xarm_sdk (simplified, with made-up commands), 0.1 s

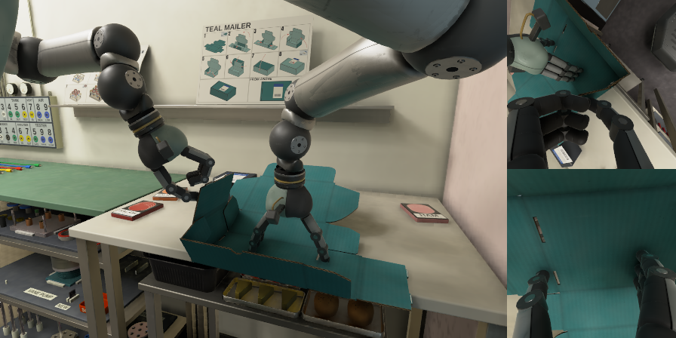R 500 -301 19, 14 2 -99, 2 100 2, 126, tips 0 -75 145, 23 74 147, 0 74 147, -23 74 147. L 421 -126 140, 31 -38 -87, -54 68 -49, 0, tips 0 0 145, 23 -12 108, 0 -11 108, -23 -11 108. Base. Camera -68 -441 315, 91 35 -21, 36 -93 0
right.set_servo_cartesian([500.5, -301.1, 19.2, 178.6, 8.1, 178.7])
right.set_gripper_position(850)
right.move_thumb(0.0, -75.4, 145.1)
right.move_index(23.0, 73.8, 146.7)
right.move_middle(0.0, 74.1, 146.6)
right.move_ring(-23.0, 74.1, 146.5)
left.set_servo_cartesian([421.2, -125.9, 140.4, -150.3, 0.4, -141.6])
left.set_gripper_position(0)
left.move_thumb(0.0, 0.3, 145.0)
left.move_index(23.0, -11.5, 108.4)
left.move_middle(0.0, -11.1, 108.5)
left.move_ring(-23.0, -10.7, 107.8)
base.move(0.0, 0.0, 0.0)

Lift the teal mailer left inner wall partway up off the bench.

right.set_servo_cartesian([496.6, -302.8, 5.6, 179.4, 8.1, 179.5])
right.set_gripper_position(788)
right.move_thumb(0.0, -62.5, 149.7)
right.move_index(23.0, 51.4, 153.0)
right.move_middle(0.0, 73.6, 146.8)
right.move_ring(-23.0, 73.6, 146.8)
left.set_servo_cartesian([405.8, -97.0, 138.0, -150.2, 0.2, -141.6])
left.move_thumb(0.0, -0.7, 144.5)
left.move_index(23.0, -11.0, 108.8)
left.move_middle(0.0, -12.0, 108.5)
left.move_ring(-23.0, -11.0, 108.8)
